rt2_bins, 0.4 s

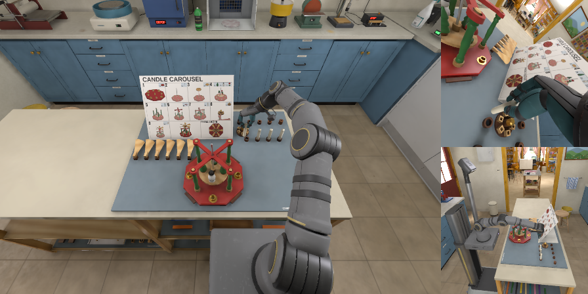R 614 44 124, 0 -1 -100, 26 97 -1, 7, tips 13 28 104, 20 48 105, 5 48 105. Base. Head 0 52. Camera 16 158 721, 62 0 -78, 0 -100 0

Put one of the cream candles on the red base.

0 87 186 139 128 129 185 255 128 130 127 128 128 128 128 127 128 128 128 128 128 128
